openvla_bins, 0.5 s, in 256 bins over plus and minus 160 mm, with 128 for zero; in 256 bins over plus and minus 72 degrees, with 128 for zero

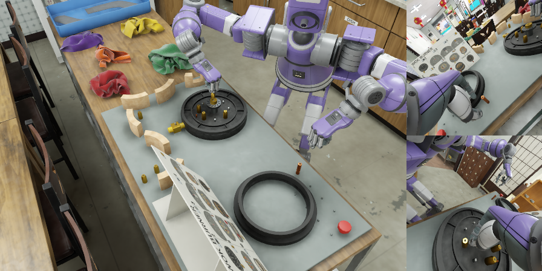R 37 -182 1364, 4 68 73, 76 45 -46, 0, tips 15 41 124, 18 50 125, 6 44 72, -10 40 64. L 372 26 1082, 5 69 73, 94 -27 20, 15, tips 15 -26 125, 16 -68 125, 7 -43 74, -10 -40 66. Base. Camera 967, -4 -69 -73

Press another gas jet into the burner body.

128 133 134 128 128 128 1 126 119 132 127 138 132 128 128 125 128 128 126 128 128 128 128 128 128 40 128 128 128 128 128 128 128 128 128 128 128 128 128 128 128
